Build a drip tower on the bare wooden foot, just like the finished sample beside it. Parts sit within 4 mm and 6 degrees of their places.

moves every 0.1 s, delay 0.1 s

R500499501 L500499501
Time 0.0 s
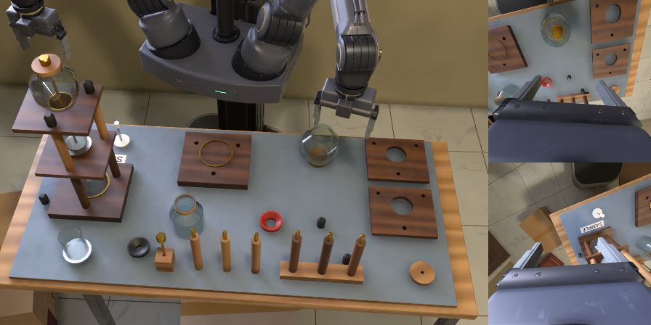C553 R374743520500600500594500466110e399679594 L553754467500600500594500466110e550682544

R508500503
R521501505
R534502507
R542503507
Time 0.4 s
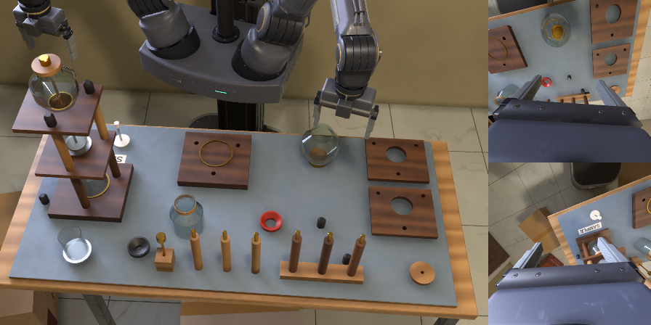C553 R381744522500600500594500466110e400678598 L553754467500600500594500466110e550682544

R542503507
R538503507
R531502507
R525502505
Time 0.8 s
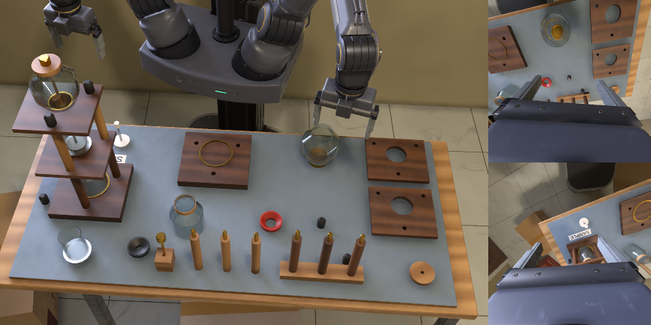C553 R397745524500600500594500466110e401678602 L553754466500600500594500466110e550682543

R516501504
R507500502
hold
hold
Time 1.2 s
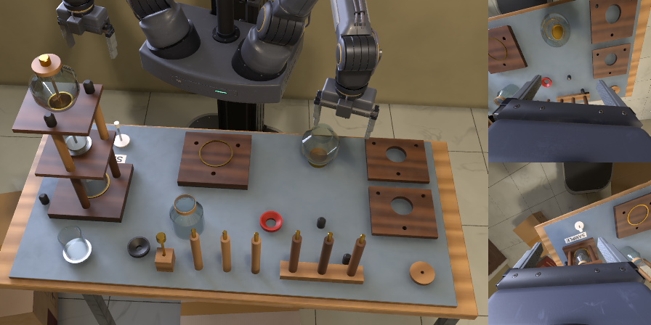C553 R401746525500600500594500466110e401678603 L553754466500600500594500466110e550682543

hold
hold
hold
R500499502
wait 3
B500501502
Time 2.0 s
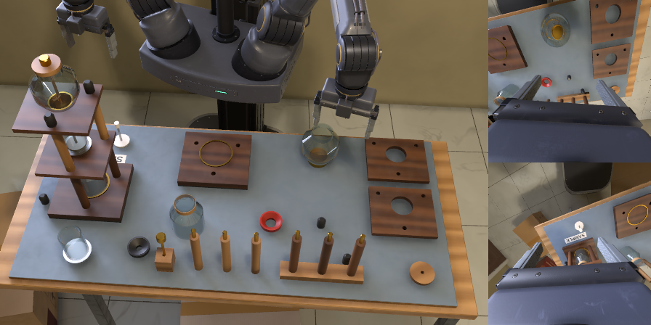C553 R401746525500600500594500466110e401678603 L553754466500600500594500466110e550682544

B503507512
B507518528
B511529546
B513537558
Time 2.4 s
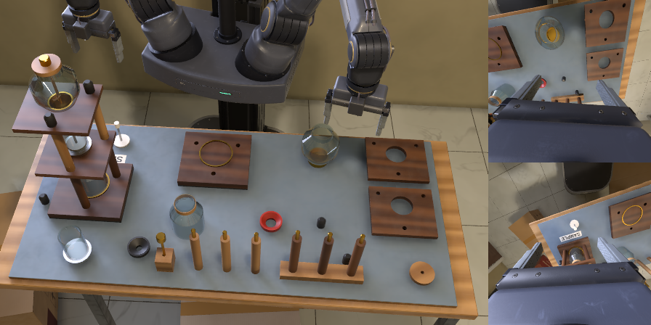C553 R411746516500600500596500473110e406678593 L567754468500600500596500473110e559682544

B514540563
B514538559
B511531549
B508521534
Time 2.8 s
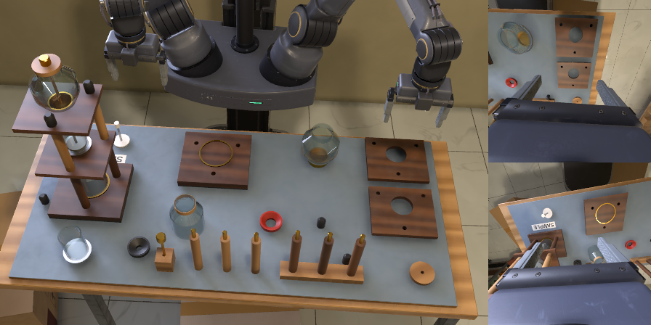C553 R440746495500600500599500490110e421678571 L602754474500600500599500490110e580682548

hold
hold
hold
hold
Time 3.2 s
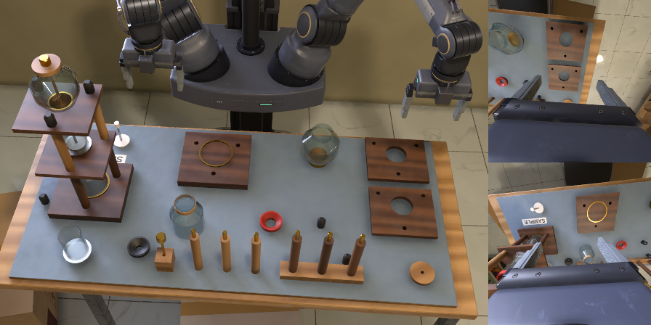C553 R443746493500600500600500492110e423678568 L605754476500600500600500492110e582682550

hold
hold
hold
L499500499500500500474
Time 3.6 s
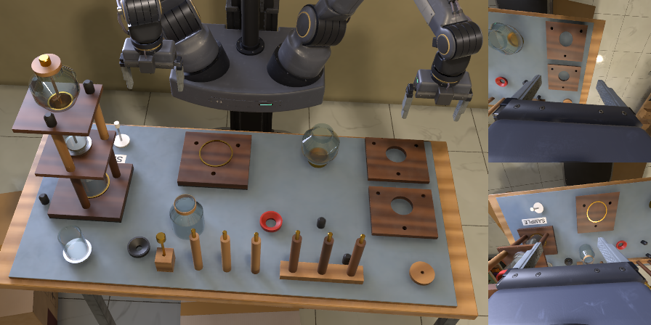C553 R444746493500600500600500492110e423678568 L606754476500600500600500492110e582682549

L499507489499499500500
L499515476498497500500
L498523463496495500500
L497526456495494500500
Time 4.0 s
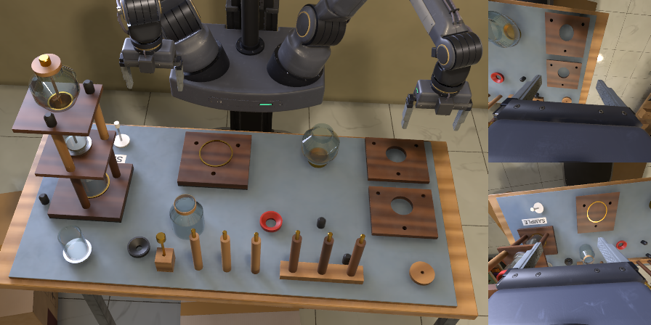C553 R444746493500600500600500492110e423678568 L606758469500600499600500495102e583683545

L496528453494493500500
L497527453494493500500
L497528453494493500500
L497529453494493499500
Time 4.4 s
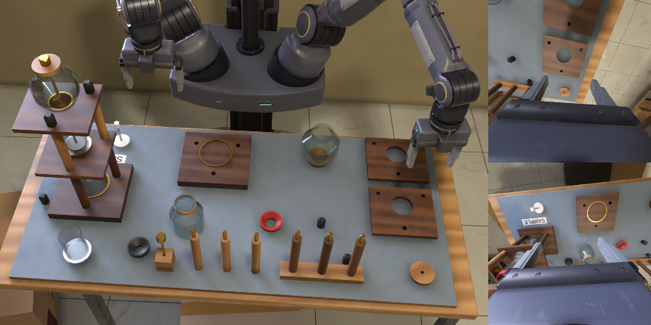C553 R444746493500600500600500492110e423678568 L605772446500600491600500506084e586693525

L496530454494493499500
L496530454494493499500
L496532454494493499500
L497531456494493499500
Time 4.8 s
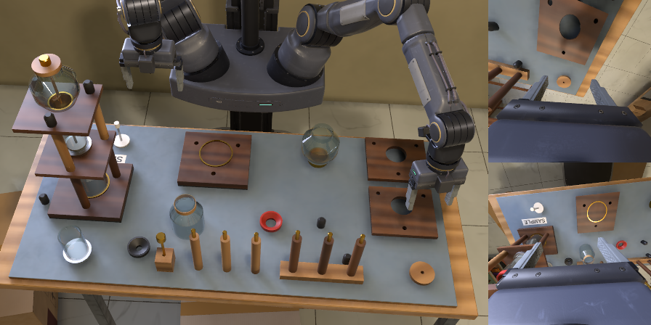C553 R444746493500600500600500492110e423678568 L604785427503599483599500516084e585704510

L498531459494494499500
L498529463494494499500
L499526470495494499500
L500522476496495499500
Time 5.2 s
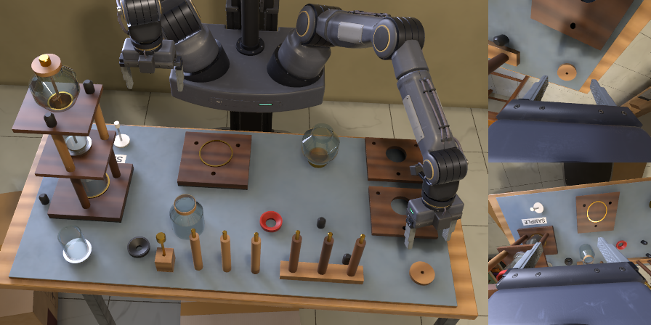C553 R444746493500600500600500492110e423678568 L603797411506597477597500525084e583718498

L500518486
L500514494
L501508498
hold
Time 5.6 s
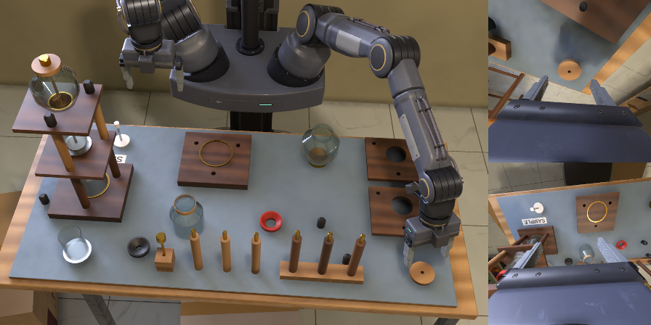C553 R444746493500600500600500492110e423678568 L603804407507597476596500527084e582724495

hold
hold
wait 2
L499498503
hold
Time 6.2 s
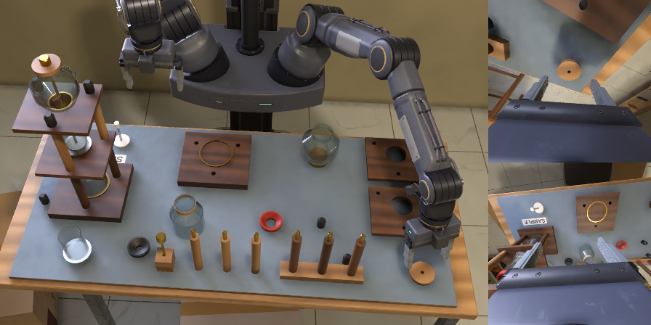C553 R444746493500600500600500492110e423678568 L603804407507597475596500527084e582724495

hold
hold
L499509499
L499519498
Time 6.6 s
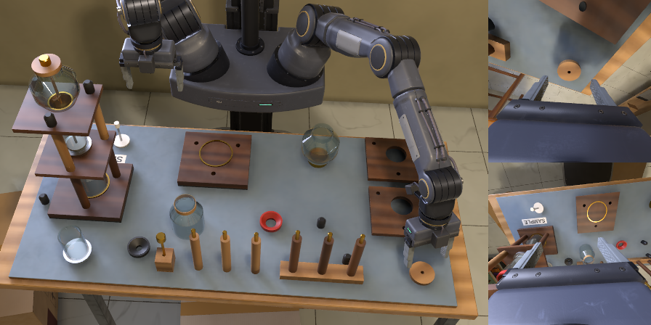C553 R444746493500600500600500492110e423678568 L603805407507597475596500527084e582724495

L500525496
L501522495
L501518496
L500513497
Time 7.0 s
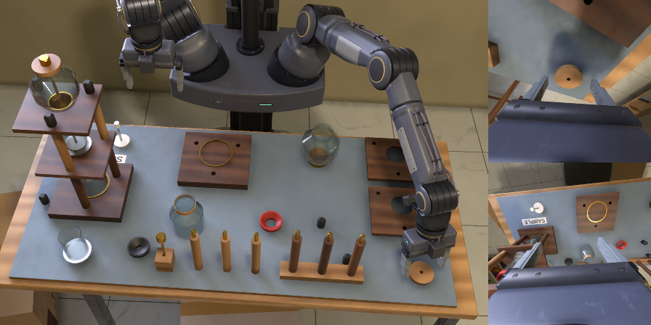C553 R444746493500600500600500492110e423678568 L604814405507597475596500527084e582731492

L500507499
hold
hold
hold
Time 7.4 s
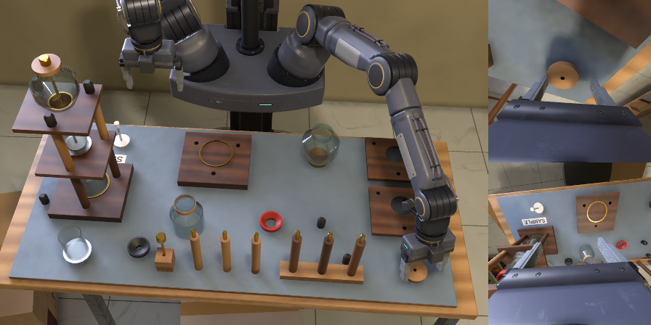C553 R444746493500600500600500492110e423678568 L604817404507597475596500527084e582733491

L499485504
L499470508
L497458511
L494459512
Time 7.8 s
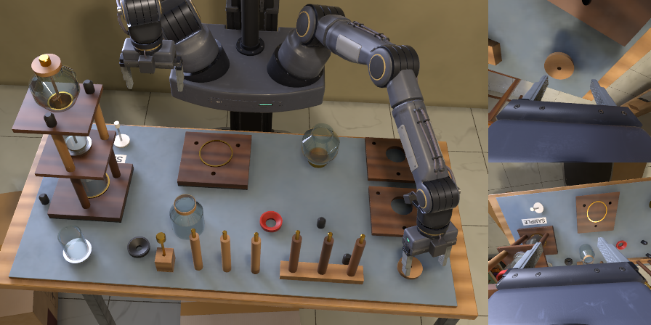C553 R444746493500600500600500492110e423678568 L604809406507597475596500527084e582728493

L489473510
L485494508
L488508504
L496511500
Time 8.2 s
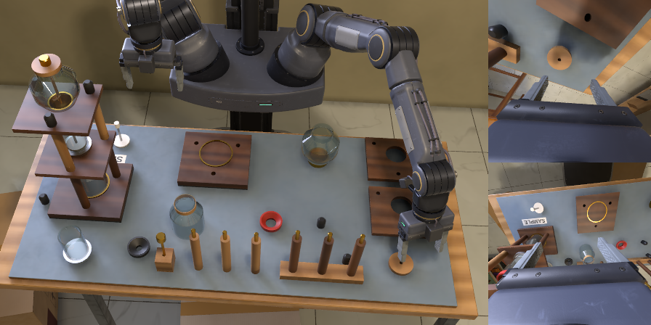C553 R444746493500600500600500492110e423678568 L599802410507597475596500527084e580718497

L500508499
hold
hold
hold
L493489508
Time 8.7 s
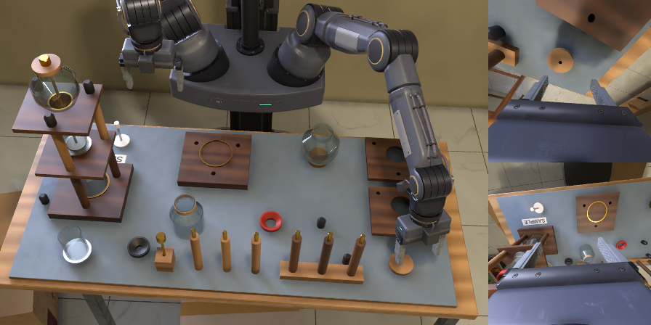C553 R444746493500600500600500492110e423678568 L599804409507597475596500527084e580720496

L485481514
L481485515
L483501512
L490512505
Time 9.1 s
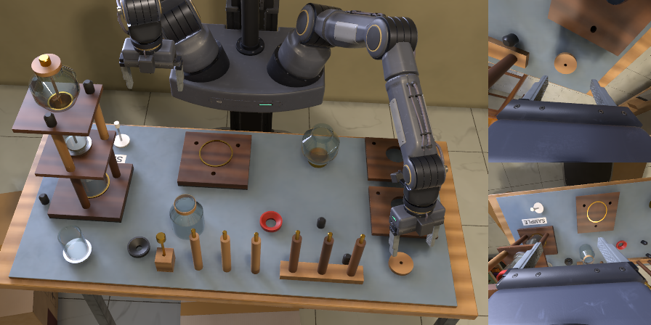C553 R444746493500600500600500492110e423678568 L593799414507597475596500527084e578712500

L497514500
L500509499
hold
hold
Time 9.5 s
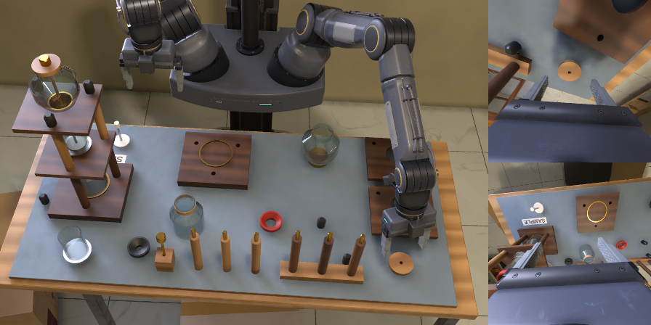C553 R444746492500600500600500492110e423678568 L591804414507597475596500527084e578713499

hold
L500508499
L501518496499499499500
L501524495
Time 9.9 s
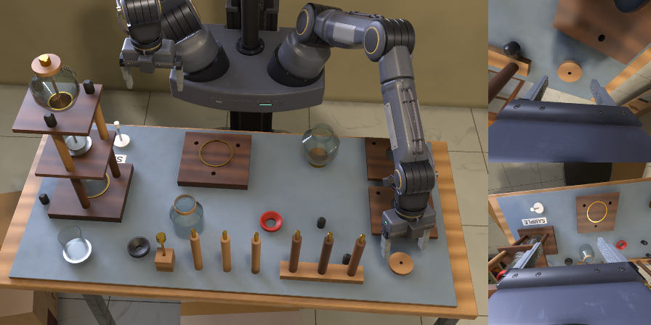C553 R444746493500600500600500492110e423678568 L591806413507597475596500527084e578714498

L501522495
L501518496
L501513498
L500506499
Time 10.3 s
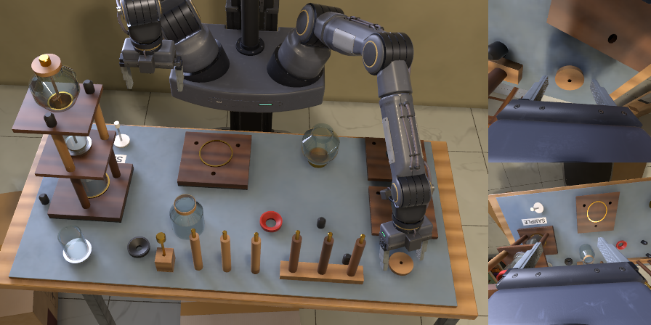C553 R444746493500600500600500492110e423678568 L592815411508596475596500528084e578720494

hold
hold
L500499501
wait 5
L500499501500500500460
L500499500500500500460
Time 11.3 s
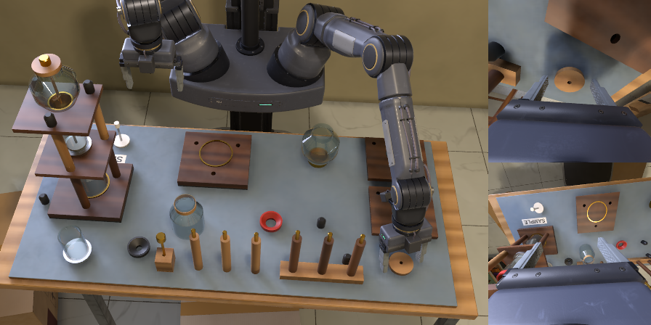C553 R444746493500600500600500492110e423678568 L592816411508596475596500528084e578722494

L500499500500500500460
L500499501500500500460
L500499501500500500460
L500499501500500500490
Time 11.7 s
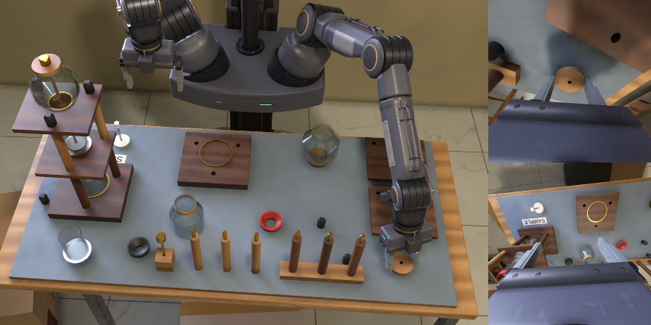C553 R444746493500600500600500492110e423678568 L592816411508596475596500528058e578722494

L499494502500500500490
L499486503500500500490
L496476510
L490470521
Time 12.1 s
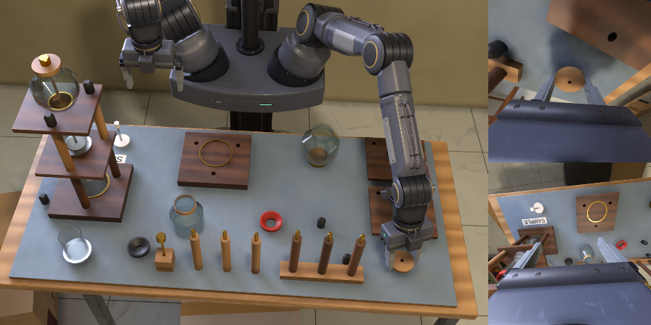C553 R444746492500600500600500492110e423678568 L592812412508597475596500528058e578718496

L485465532
L482463539
L481464541e498460536
L481467542
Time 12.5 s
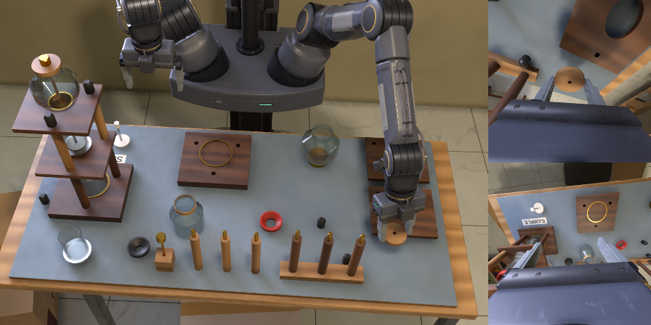C553 R444746493500600500600500492110e423678568 L585797426508596474596500528058e576700509

L479469543
L478470545
L477473546
L477475547
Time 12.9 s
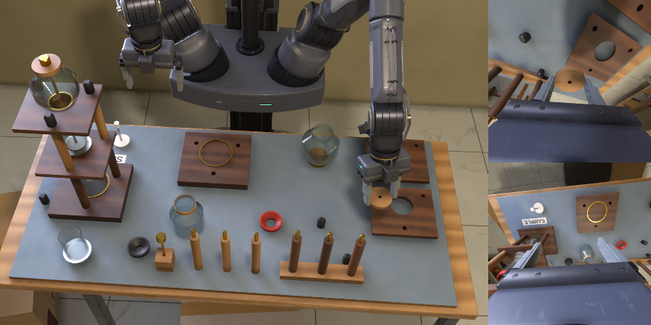C553 R444746493500600500600500492110e423678568 L576785444508596474596500528058e574687526

L475478549
L475482549
L473486550
L473490551
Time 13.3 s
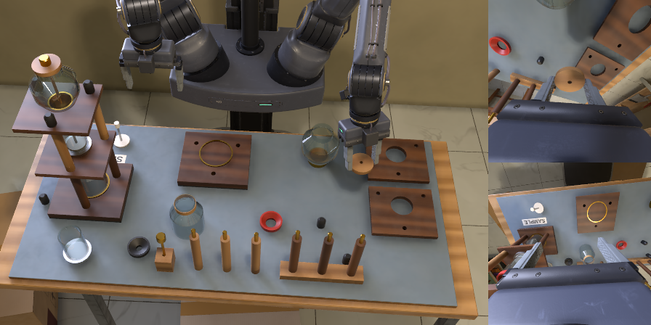C553 R444746493500600500600500492110e423678568 L565778464508596474596500528058e574680545

L473495549
L473500547
L476504541
L479507536
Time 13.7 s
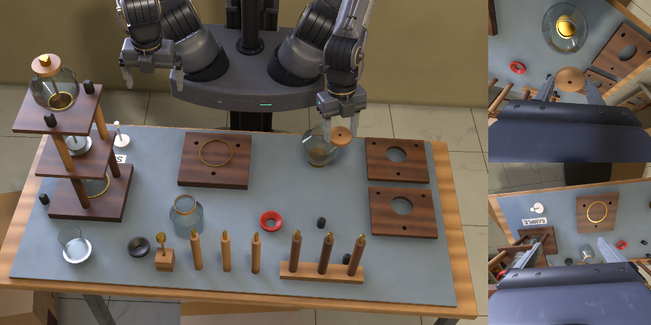C553 R444746493500600500600500492110e423678568 L556777481508596474596499528058e576679556

L484508529
L488509521
L493509513
L497508506
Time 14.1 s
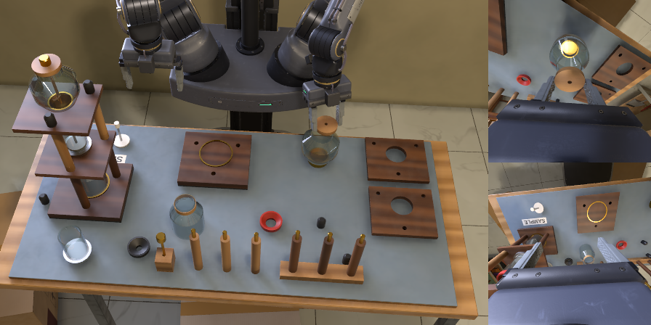C553 R444746493500600500600500492110e423678567 L549781492508596475596499528058e578679561

L499505502
L500503501
L500501501
hold
